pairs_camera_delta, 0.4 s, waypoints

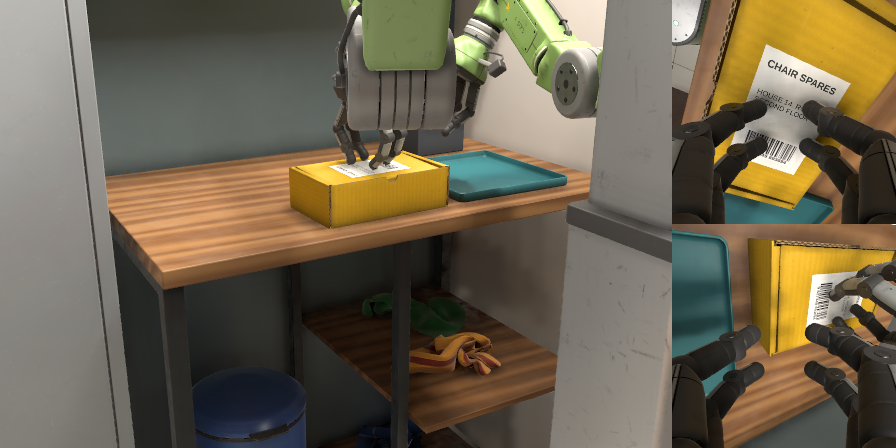R 164 -181 1326, -50 85 15, -71 -30 -63, 36, tips 19 -26 146, 18 25 146, -18 26 147, -18 -26 147. L 55 -112 1270, 0 94 34, -80 -21 57, 28, tips 19 22 146, 18 -22 147, -18 -22 147, -18 22 146. Base. Camera 1183, -1 -95 -32

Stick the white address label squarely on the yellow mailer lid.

R: position x=+1 y=-1 z=-1 rotation rx=+0.0 ry=+0.0 rz=+0.1 grip=+1 thumb thumb_x=+0 thumb_y=+0 thumb_z=+0 index index_x=+0 index_y=+0 index_z=+0 middle middle_x=+0 middle_y=+0 middle_z=+0 ring ring_x=+0 ring_y=+0 ring_z=+0 | L: position x=+20 y=+1 z=+11 rotation rx=+0.1 ry=+0.0 rz=+0.1 grip=+1 thumb thumb_x=+0 thumb_y=+0 thumb_z=+0 index index_x=+0 index_y=+0 index_z=-1 middle middle_x=+0 middle_y=+0 middle_z=+0 ring ring_x=+0 ring_y=+0 ring_z=+0 | base forward=+0 left=+0 turn_left=+0.0
